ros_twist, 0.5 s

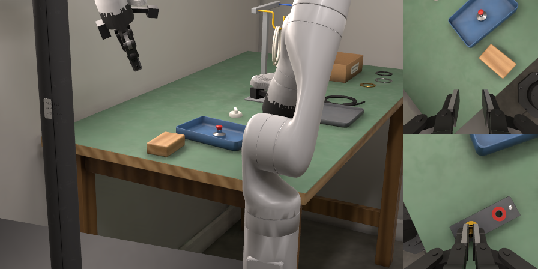R 496 -213 58, 23 31 -92, 80 -60 0, 5. L 531 133 232, 36 -16 -92, -79 -57 -22, 30. Camera -950 -544 591, 90 30 -32, 32 -95 1

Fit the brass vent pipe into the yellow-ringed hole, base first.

right_twist: {linear: {x: -0.002, y: 0.002, z: -0.010}, angular: {x: 0.01, y: 0.00, z: -0.48}}
right_gripper: {position: 0.000}
left_twist: {linear: {x: 0.000, y: 0.000, z: 0.000}, angular: {x: 0.00, y: 0.00, z: 0.00}}
left_gripper: {position: 0.030}
